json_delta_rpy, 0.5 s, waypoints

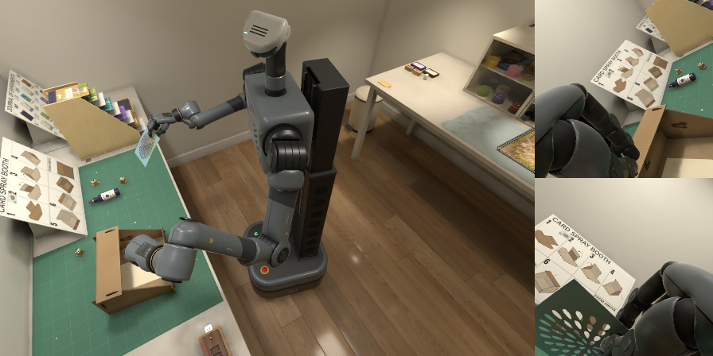R 555 -352 932, 72 19 -67, 65 18 74, 0, tips 24 36 124, 24 50 121, 6 40 65, -13 38 60. L 503 347 1064, 26 -22 -94, -70 62 -34, 0, tips 16 -41 123, 24 -52 125, 6 -50 124, -13 -51 121. Base. Camera 250 774 1786, -14 -64 -75, -97 23 -2

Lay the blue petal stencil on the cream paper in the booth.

{"right": {"position": {"x": 27.1, "y": 32.7, "z": 86.6}, "rotation": {"roll": -2.5, "pitch": 7.0, "yaw": -3.1}, "thumb": {"thumb_x": 0.3, "thumb_y": 3.1, "thumb_z": -0.8}, "index": {"index_x": -1.0, "index_y": -7.6, "index_z": -4.7}, "middle": {"middle_x": 0.0, "middle_y": -0.4, "middle_z": 0.1}, "ring": {"ring_x": 0.0, "ring_y": 0.0, "ring_z": 0.4}}, "left": {"thumb": {"thumb_x": 0.1, "thumb_y": -2.9, "thumb_z": -0.6}, "index": {"index_x": 0.0, "index_y": 2.7, "index_z": -0.9}, "middle": {"middle_x": 0.0, "middle_y": 0.6, "middle_z": -0.3}, "ring": {"ring_x": -0.6, "ring_y": -0.6, "ring_z": 0.0}}}
